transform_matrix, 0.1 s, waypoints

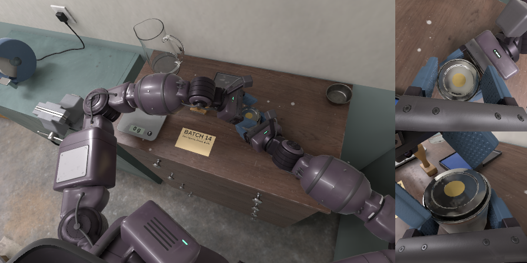R 695 -70 985, 54 80 -25, 82 -57 -2, 71. L 697 -72 1046, 19 -74 -64, -97 -25 -1, 69. Camera 334 -170 1713, 34 31 -89, 36 -92 -18
right matrix: 0.155 0.824 0.545 0.695 0.195 -0.566 0.801 -0.070 0.968 -0.018 -0.248 0.985; gripper: 0.071
left matrix: 0.154 -0.969 0.191 0.697 -0.625 -0.245 -0.741 -0.072 0.766 -0.006 -0.643 1.046; gripper: 0.069

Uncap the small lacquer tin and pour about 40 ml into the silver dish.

right matrix: 0.158 0.830 0.536 0.694 0.206 -0.558 0.804 -0.071 0.966 -0.016 -0.259 0.986; gripper: 0.061
left matrix: 0.160 -0.968 0.194 0.697 -0.623 -0.252 -0.740 -0.072 0.765 -0.003 -0.644 1.064; gripper: 0.059
